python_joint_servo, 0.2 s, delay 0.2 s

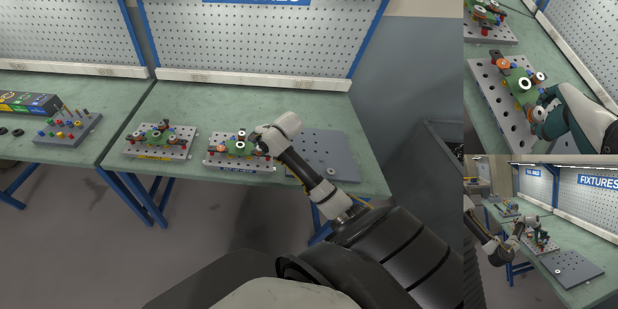R joints 2 37 110 25 -74 22, 453 -402 953, -1 0 -100, 98 -17 -1, 36, tips 15 21 124, 24 72 125, 6 72 125, -10 42 58, -22 41 52. Torso joints 437. Base. Head -30 50. Camera 58 -44 1535, 56 -32 -77, -50 -87 0
arm.servo_j([0.027, 0.647, 1.927, 0.434, -1.286, 0.391])
arm.gripper.move(0.036)
arm.move_thumb(0.015, 0.021, 0.124)
arm.move_index(0.024, 0.072, 0.125)
arm.move_middle(0.006, 0.072, 0.125)
arm.move_ring(-0.010, 0.042, 0.058)
arm.move_little(-0.022, 0.041, 0.052)
torso.move(0.437)
base.move(0.000, 0.000, 0.000)
head.move(-0.522, 0.871)

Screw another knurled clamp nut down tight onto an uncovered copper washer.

arm.servo_j([0.108, 0.855, 1.762, 1.162, -1.222, -0.471])
arm.gripper.move(0.037)
arm.move_thumb(0.016, 0.021, 0.124)
arm.move_index(0.024, 0.073, 0.125)
arm.move_middle(0.006, 0.073, 0.125)
arm.move_ring(-0.010, 0.040, 0.066)
arm.move_little(-0.021, 0.039, 0.059)
